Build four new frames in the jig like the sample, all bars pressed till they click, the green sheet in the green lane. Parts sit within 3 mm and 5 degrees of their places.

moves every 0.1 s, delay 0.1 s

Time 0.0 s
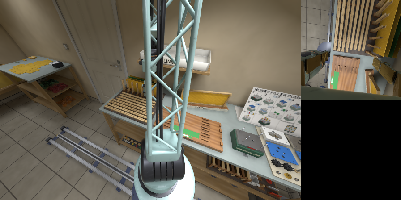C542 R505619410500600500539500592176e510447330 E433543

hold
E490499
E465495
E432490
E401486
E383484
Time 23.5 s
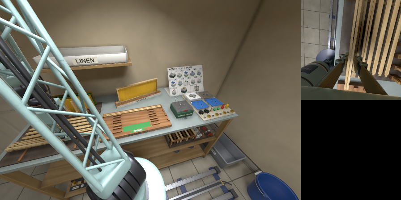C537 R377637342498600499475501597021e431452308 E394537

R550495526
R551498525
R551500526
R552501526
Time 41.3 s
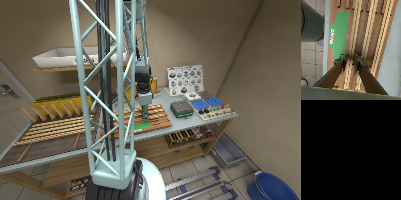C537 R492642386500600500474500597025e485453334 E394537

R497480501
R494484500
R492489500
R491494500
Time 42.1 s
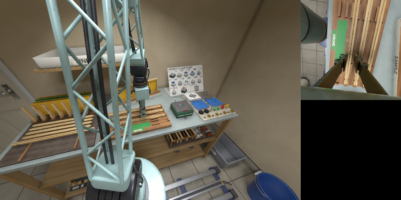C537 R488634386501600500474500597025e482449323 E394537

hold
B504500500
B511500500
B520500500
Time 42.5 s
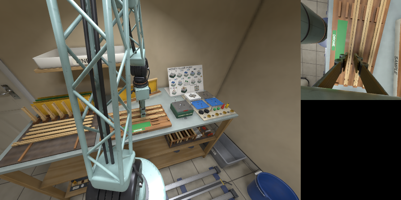C537 R488634386500600500474500597025e482449323 E394537

B528499500
B535499500
B542500501
B549500501
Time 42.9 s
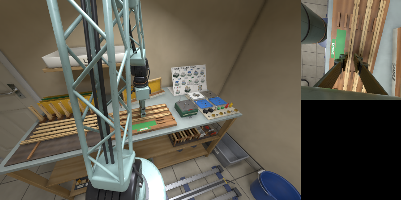C537 R488634386500600500474500597025e484449323 E394537

B555499501
B559499500
B563499500
B567499500
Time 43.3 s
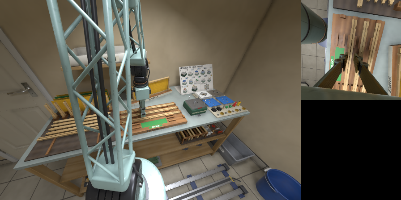C537 R488634386500600500474500597025e482449323 E394537

B569499501
B570499501
B570499501
B570498500
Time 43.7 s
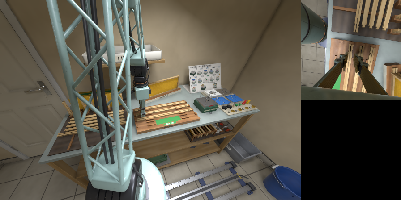C537 R488634386500600500474500597025e485449324 E394537

B569498500
B566499500
B562499501
B558499501
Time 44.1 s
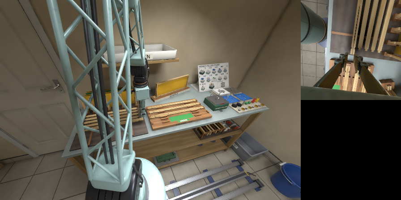C537 R488633386501600500474500597025e485449324 E394537

B553499501
B547499500
B540499500
B532500500
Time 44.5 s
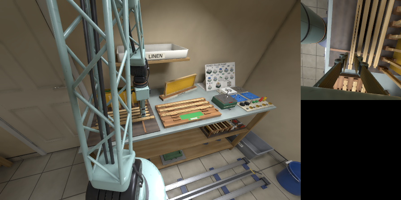C537 R488634386501600500474500597025e484449323 E394537

B525500500
B517499500
B509499500
hold
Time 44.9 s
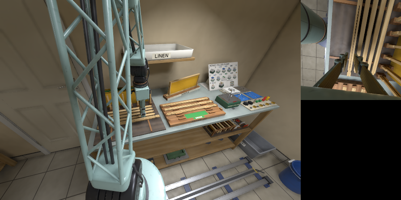C537 R488634386501600501474500597025e482449323 E394537

hold
hold
hold
R499501500
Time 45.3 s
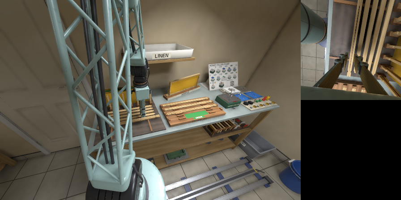C537 R488634386500600500474500597025e482449323 E394537

R492504500
R485508499
R483512499
R487514499
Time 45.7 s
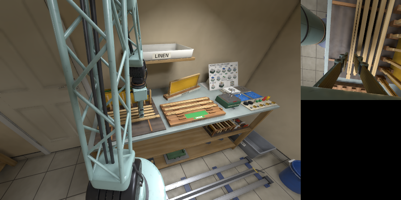C537 R484636386501600500474500597025e481450324 E394537

R492512500500501501500
R496509500
R498505500
hold
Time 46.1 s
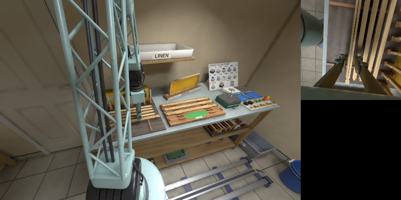C537 R481641386501600500475500597025e479451330 E394537

R500500500
hold
hold
hold
hold
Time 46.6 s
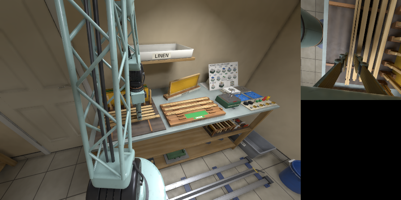C537 R481641386500600500475500597025e479452330 E394537

R501505500
R501510500
R501514500
R500513500
R500510500
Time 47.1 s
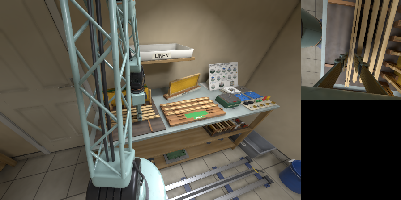C537 R482644386500600500475500597025e479453335 E394537

R500507500
hold
hold
hold
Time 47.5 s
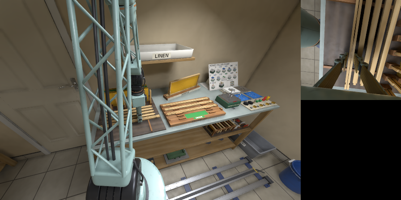C537 R482647386500600500475500597025e480455338 E394537

R500500500500500500485
hold
hold
hold
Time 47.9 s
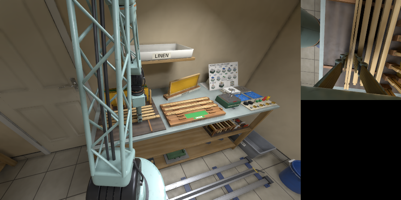C537 R482647386500600500475500597021e480455338 E394537

R500495500
R500486500
R500484500
R500490500
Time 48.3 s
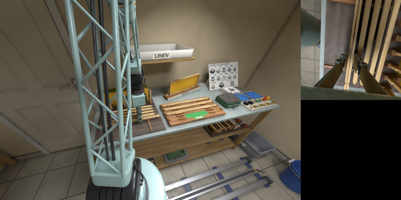C537 R482645386500600500475500597021e479454335 E394537

hold
hold
hold
R510495501
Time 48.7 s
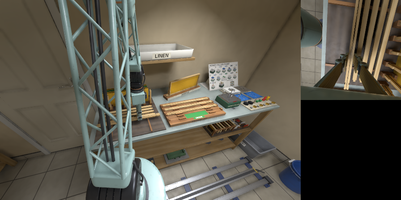C537 R482643386500600500475500597021e479452333 E394537

R521488502
R536483504
R545483506
R552486507
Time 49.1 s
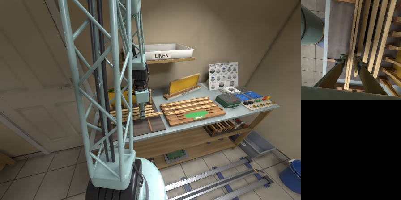C537 R487639386499600500474499597021e483451329 E394537

R554490507
R556494507
R557498507
R557500507
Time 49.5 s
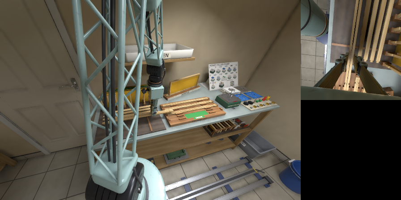C537 R511634390497600501475499597021e493451327 E394537

R556502508
R556502508
R556502508
R557501508
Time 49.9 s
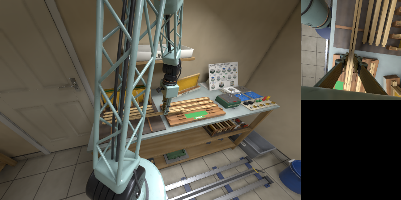C537 R534634393498600500475499597021e505454330 E394537

R557502508
R557502508
R556502507
R556502507
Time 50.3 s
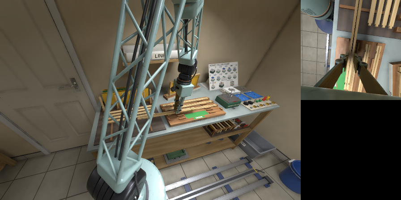C537 R554634396498600500475499597021e517458334 E394537

R556503508
R557503509
R557503508
R556503508
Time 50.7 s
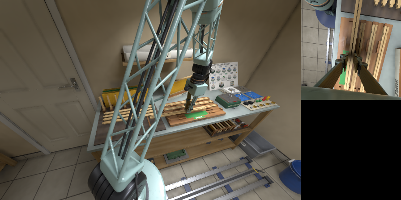C537 R580635399498600500475500597021e530464338 E394537

R555503508
R552503508
R546503506
R537504505
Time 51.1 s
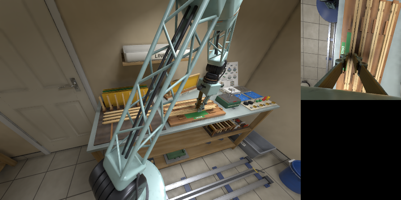C537 R603636402498600500475500597021e543471341 E394537

R529505504
R519506504
R511506503
R504505501
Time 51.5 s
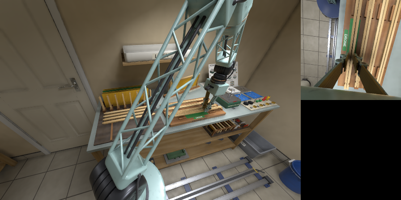C537 R615637404499600500475500597021e550476343 E394537

R502501500
hold
hold
hold
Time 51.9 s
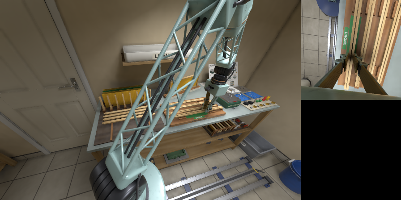C537 R617639404500600500475500597021e551477344 E394537

R499504500
R500508500
R500510500
R500510500
R500509500
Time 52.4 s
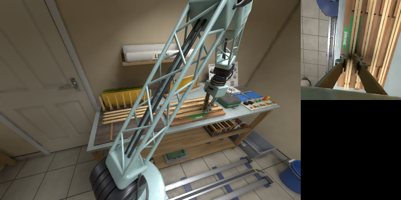C537 R616641404500600500475500597021e552478345 E394537

R501508500
hold
hold
hold
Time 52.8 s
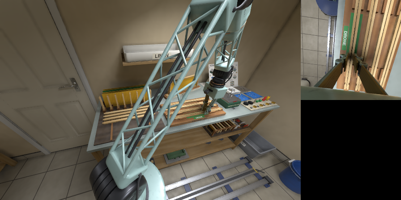C537 R617644404500600500475500597021e553479346 E394537

R500501500500500500510
R500501500500500500504
hold
hold
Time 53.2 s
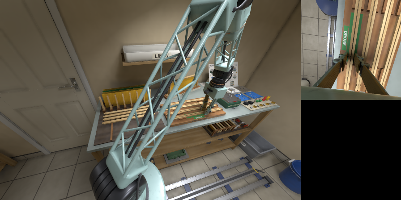C537 R617644404501600500475500597031e553479346 E394537

hold
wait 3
R499491500
R496483500500500500509
R485480499
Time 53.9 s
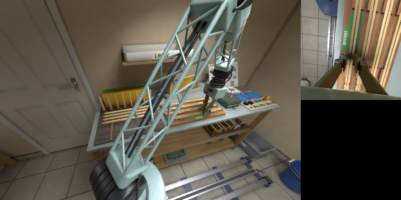C537 R617644404500600500475500597025e552479345 E394537

R472484499
R457486498
R448488497
R443491497
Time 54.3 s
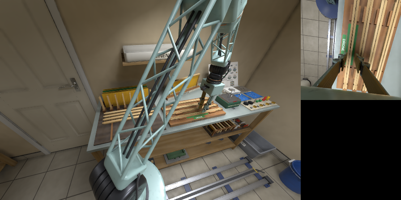C537 R608637404501600501475500597034e543472342 E394537

R442491497
R442491497
R442491497
R442492497
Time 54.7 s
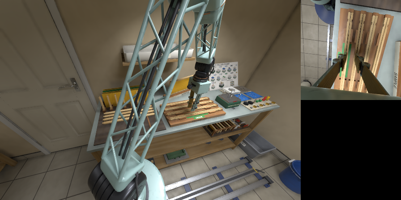C537 R582632403502600501475500597034e528463338 E394537

R442491497
R442490497
R442490497
R442491498
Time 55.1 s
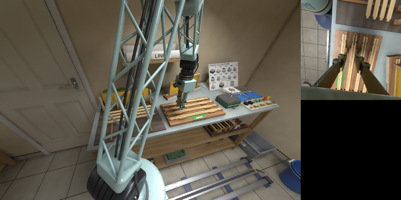C537 R558629401503600501475500597034e513457333 E394537

R442491498
R442491498
R442491498
R442492498
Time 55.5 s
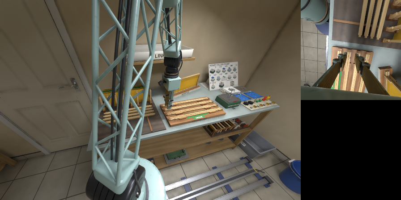C537 R534625400503600501475500597034e500452327 E394537

R442492497
R442491497
R442491497
R442491497
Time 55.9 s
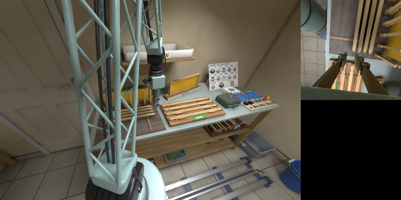C537 R510621399503600501475500597034e488449321 E394537

R442491497
R441491498
R442491499
R442492500
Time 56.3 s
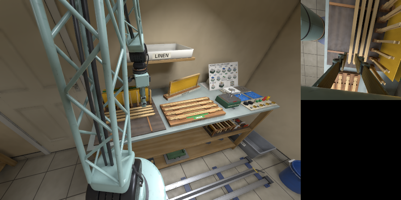C537 R486617398503600501475500597034e479447316 E394537

R441492502499500504500
R441492505
R442492507
R442492510
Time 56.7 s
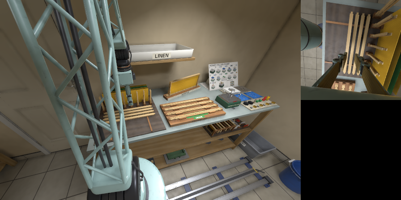C537 R465614398503600500475500597034e472447314 E394537

R442492512
R442492514
R443492515
R443491517
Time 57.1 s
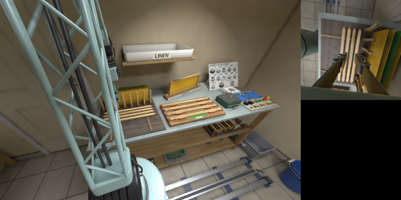C537 R439610402503600500475501597034e464448317 E394537

R444492518
R447492518
R452494517
R461496514
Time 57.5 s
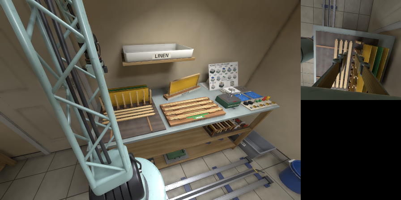C537 R416607409502600500475501597034e455451323 E394537

R469499512
R479501509
R487503506
R494502503
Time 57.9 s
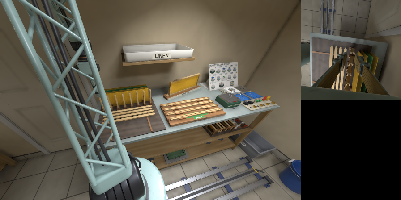C537 R403606413502600500475501597034e448454328 E394537

R498500501
hold
hold
hold
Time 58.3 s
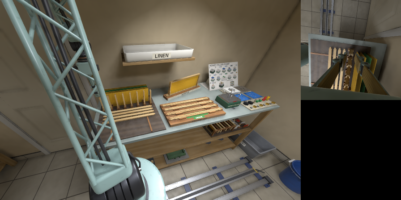C537 R401606414500600500475500597034e448454329 E394537

R499508500
R499517501
R499522501
R500521500
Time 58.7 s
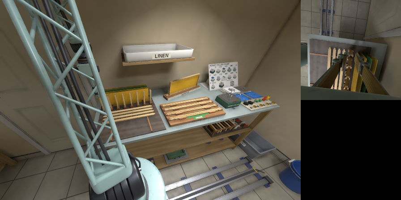C537 R401609414500600500475500597034e447455331 E394537

R500516499
R500511500
R500504500
hold
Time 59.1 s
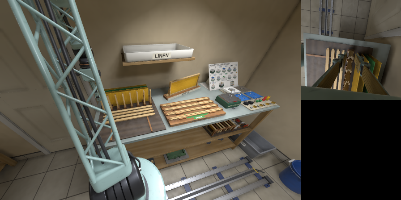C537 R401616414500600500475500597034e445457334 E394537

hold
R500500500500500500476
hold
hold
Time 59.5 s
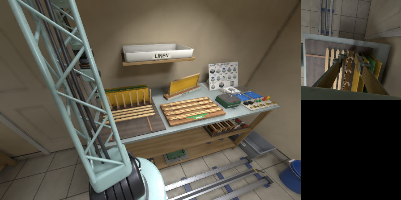C537 R401617414500600500475500597034e445457335 E394537

hold
hold
hold
R500499500
R500491500
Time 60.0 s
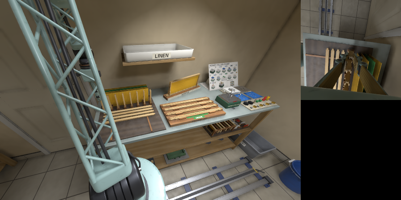C537 R401617414500600500475500597021e445457335 E394537

R500484500
R500486500
R500494500
hold
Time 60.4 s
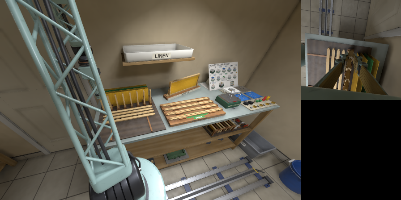C537 R401612414500600500475500597021e446455332 E394537

hold
R501492500
R503484499
R512480494
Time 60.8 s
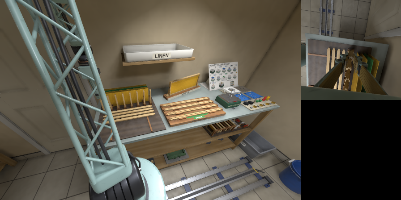C537 R401611414500600500475500597021e447455331 E394537

R524483488
R538485481
R548487478
R554490477
